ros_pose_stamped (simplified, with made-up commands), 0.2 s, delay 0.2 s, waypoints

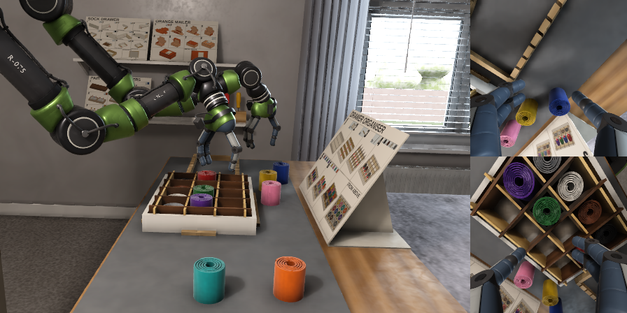R 577 68 136, 0 1 -100, -78 62 1, 72, tips 0 -45 145, 12 44 147, -12 44 147. L 711 361 134, -1 0 -100, 85 52 -1, 72, tips 0 45 146, 12 -44 147, -12 -44 147. Base. Camera 607 -985 415, 1 97 -24, 100 0 4
right_pose: {position: {x: 0.5765, y: 0.0685, z: 0.1357}, orientation: {x: -0.436, y: 0.900, z: 0.004, w: 0.001}}
right_gripper: {position: 0.0716}
right_thumb: {thumb_x: 0.0000, thumb_y: -0.0447, thumb_z: 0.1451}
right_index: {index_x: 0.0115, index_y: 0.0442, index_z: 0.1468}
right_middle: {middle_x: -0.0115, middle_y: 0.0439, middle_z: 0.1469}
left_pose: {position: {x: 0.7113, y: 0.3610, z: 0.1337}, orientation: {x: -0.489, y: -0.872, z: 0.001, w: 0.004}}
left_gripper: {position: 0.0724}
left_thumb: {thumb_x: 0.0000, thumb_y: 0.0452, thumb_z: 0.1456}
left_index: {index_x: 0.0115, index_y: -0.0443, index_z: 0.1468}
left_middle: {middle_x: -0.0115, middle_y: -0.0442, middle_z: 0.1466}
base: {forward: 0.0000, left: 0.0000, turn_left: 0.000}

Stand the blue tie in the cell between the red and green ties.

right_pose: {position: {x: 0.6124, y: -0.0356, z: 0.1370}, orientation: {x: -0.404, y: 0.915, z: 0.001, w: 0.000}}
right_gripper: {position: 0.0719}
right_thumb: {thumb_x: 0.0000, thumb_y: -0.0450, thumb_z: 0.1451}
right_index: {index_x: 0.0115, index_y: 0.0446, index_z: 0.1468}
right_middle: {middle_x: -0.0115, middle_y: 0.0438, middle_z: 0.1469}
left_pose: {position: {x: 0.7731, y: 0.3233, z: 0.1090}, orientation: {x: -0.498, y: -0.867, z: -0.001, w: 0.000}}
left_gripper: {position: 0.0721}
left_thumb: {thumb_x: 0.0000, thumb_y: 0.0461, thumb_z: 0.1455}
left_index: {index_x: 0.0115, index_y: -0.0446, index_z: 0.1469}
left_middle: {middle_x: -0.0115, middle_y: -0.0446, middle_z: 0.1467}
base: {forward: 0.0004, left: 0.0004, turn_left: 0.000}
